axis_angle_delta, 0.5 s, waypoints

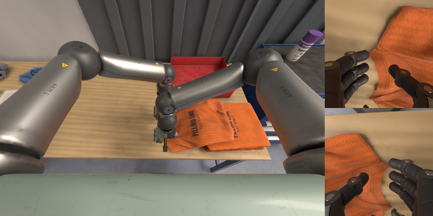R 370 -16 852, 7 1 -100, -2 100 1, 33, tips 0 -26 145, 23 24 146, 0 25 146, -23 24 147. L 504 -9 848, -5 1 -100, 2 -100 -1, 32, tips 0 25 145, 23 -24 147, 0 -24 147, -23 -24 146. Base. Head 0 57. Camera 126 0 1521, 54 0 -84, 0 -100 0

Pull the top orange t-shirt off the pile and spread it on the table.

right position: 0.0 -0.3 -0.1; rotation: -0.88 0.07 0.47 0.3; gripper: 3.3; thumb: 0.0 0.0 0.0; index: 0.0 0.0 0.0; middle: 0.0 0.0 0.0; ring: 0.0 0.0 0.0
left position: 0.0 -0.2 -0.1; rotation: -0.97 0.21 -0.08 0.1; gripper: 3.2; thumb: 0.0 0.0 0.0; index: 0.0 0.0 0.0; middle: 0.0 0.0 0.0; ring: 0.0 0.0 0.0
base: 0.0 0.0 0.0
